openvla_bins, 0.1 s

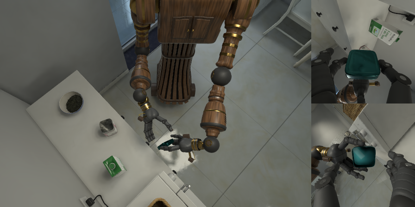R 24 161 1067, 47 88 -9, -73 44 52, 121, tips 0 -70 145, 23 68 147, 0 68 147, -23 68 147. L 63 219 1060, -85 11 52, -50 18 -85, 74, tips 0 46 145, 23 -77 145, 0 -46 146, -23 -77 145. Camera 1249, 0 -32 -95

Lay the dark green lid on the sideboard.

133 137 127 128 128 128 201 128 129 128 128 126 128 128 126 128 128 126 128 128 128 128 128 128 128 120 128 128 128 128 128 128 128 128 128 128 128 128
